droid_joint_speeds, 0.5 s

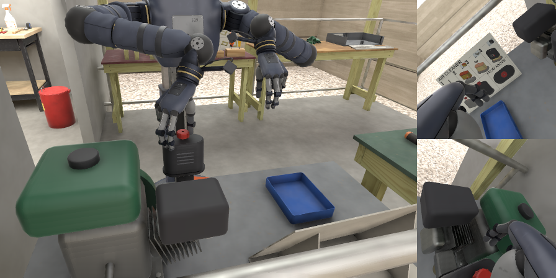R joints 93 27 -99 87 59 -97 114, 621 -181 310, 1 0 -100, 59 -81 0, 74, tips 14 0 124, 23 89 126, 7 89 125, -10 40 66, -21 39 59. L joints 62 37 -57 118 44 -95 57, 526 116 342, 0 0 -100, -99 12 0, 74, tips 15 -3 125, 24 -91 126, 6 -91 125, -10 -40 66, -21 -39 60. Torso joints 756. Base. Camera 1202 -332 633, -82 32 -48, 36 93 2

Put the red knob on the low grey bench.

[-0.02, -0.02, 0.03, 0.14, 0.01, -0.11, 0.13, 0.28, 0.011, 0.000, 0.001, 0.000, 0.000, 0.000, 0.000, 0.000, 0.000, 0.000, 0.000, 0.000, 0.000, 0.000, 0.000, 0.00, 0.00, 0.00, 0.00, 0.00, 0.00, 0.00, 0.23, 0.000, 0.000, 0.000, 0.000, 0.000, 0.000, 0.000, 0.000, 0.000, 0.000, 0.000, 0.000, 0.000, 0.000, 0.000, 0.000, 0.000, 0.000, 0.000]
